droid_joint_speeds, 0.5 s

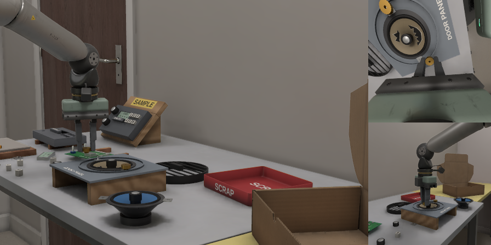R joints 34 0 49 118 0 61 -54, 403 97 99, 0 0 -100, -94 35 0, 21. Torso joints 361. Camera -320 -1270 408, 60 79 -16, 80 -60 0

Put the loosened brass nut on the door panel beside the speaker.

[0.22, -0.28, 0.13, 0.19, 0.26, -0.01, 1.75, 1.00, 0.000]
